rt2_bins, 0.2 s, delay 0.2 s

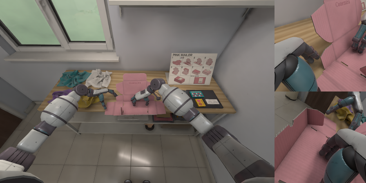R 619 -19 782, 0 0 -100, 0 100 0, 84, tips 21 6 154, 29 111 155, 6 109 154. L 633 238 797, -24 -45 -86, -88 47 0, 119, tips 22 14 151, 29 -130 153, 6 -130 155. Base. Head 1 50. Camera 140 1 1515, 64 1 -76, 2 -100 0

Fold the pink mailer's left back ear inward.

0 128 128 128 128 128 128 73 128 128 128 128 128 128 128 128 128 115 123 130 147 116 112 0 128 128 128 128 128 128 128 128 128 128 128 128 128 128
